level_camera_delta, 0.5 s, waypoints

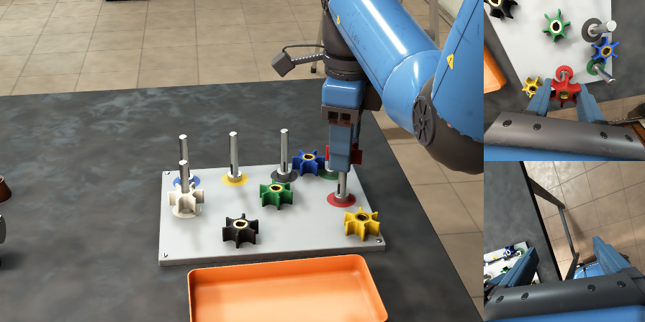R 355 400 902, -18 94 29, 98 20 -5, 94. L 130 481 813, 0 100 0, 34 0 94, 44. Camera 571, -1 52 86, 100 3 0

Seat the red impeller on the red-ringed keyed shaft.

R500500500 L499512500500500500490
